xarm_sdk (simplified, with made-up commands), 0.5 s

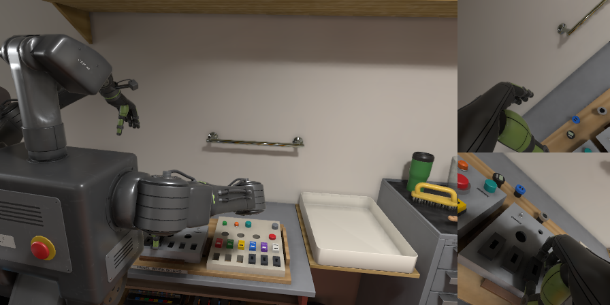R 385 -30 61, 1 -1 -100, 99 12 1, 23, tips 16 21 106, 17 73 107, 6 45 63, -10 42 56, -22 41 51. L 528 149 427, 0 0 -100, -100 0 0, 96, tips 15 12 123, 21 -106 124, 4 -106 125, -13 -107 122, -28 -104 102. Base. Camera -393 -434 681, 93 20 -31, 22 -98 3
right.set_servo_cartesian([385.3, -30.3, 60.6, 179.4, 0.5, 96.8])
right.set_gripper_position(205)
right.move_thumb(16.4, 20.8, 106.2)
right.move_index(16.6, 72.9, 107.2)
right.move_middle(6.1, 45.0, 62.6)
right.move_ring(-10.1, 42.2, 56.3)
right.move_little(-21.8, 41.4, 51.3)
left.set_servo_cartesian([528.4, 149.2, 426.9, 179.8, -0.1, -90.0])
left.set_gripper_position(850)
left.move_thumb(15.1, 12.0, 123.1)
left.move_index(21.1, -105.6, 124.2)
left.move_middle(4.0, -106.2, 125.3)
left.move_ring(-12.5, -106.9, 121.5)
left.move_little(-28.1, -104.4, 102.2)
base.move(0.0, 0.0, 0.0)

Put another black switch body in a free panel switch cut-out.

right.set_servo_cartesian([385.4, -30.5, 54.3, 179.4, 0.5, 96.8])
right.set_gripper_position(70)
right.move_thumb(16.4, 23.8, 105.1)
right.move_index(16.6, 68.9, 106.2)
right.move_middle(6.1, 45.0, 62.5)
right.move_ring(-10.6, 41.8, 56.7)
right.move_little(-21.3, 41.0, 51.6)
